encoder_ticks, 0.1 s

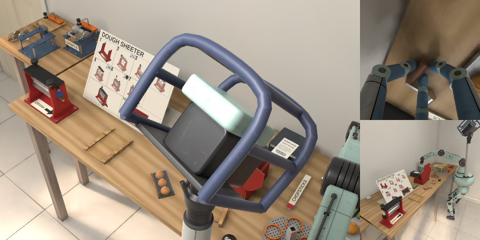R joints 0 58 53 -3 50 -165, 707 -13 876, 21 -4 -98, -95 23 -21, 23, tips 0 -15 146, 13 17 149, -15 15 150. Torso joints 282. Base. Camera -434 28 2076, 64 35 -69, 47 -88 0
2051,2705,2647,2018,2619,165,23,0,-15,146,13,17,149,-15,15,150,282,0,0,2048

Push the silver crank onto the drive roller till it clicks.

2049,2672,2651,2017,2648,166,8,0,2,137,12,9,147,-12,6,147,282,0,0,2048
